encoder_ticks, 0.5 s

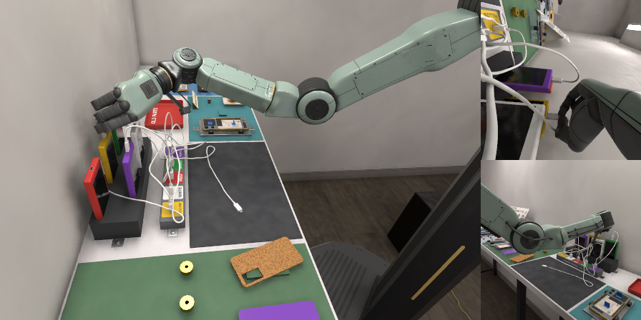R joints -32 44 61 68 -62 -126, 656 592 189, 53 71 -45, -68 68 27, 0, tips 20 49 128, 26 61 130, 8 54 76, -14 52 68. Torso joints 623. Base. Camera 108 832 532, 44 -66 -61, -79 -61 9
1679,2553,2738,2821,1343,617,0,20,49,128,26,61,130,8,54,76,-14,52,68,623,0,0,2048

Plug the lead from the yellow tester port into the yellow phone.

1678,2552,2746,2814,1339,625,0,24,61,121,28,48,122,8,54,76,-14,52,68,622,0,0,2048
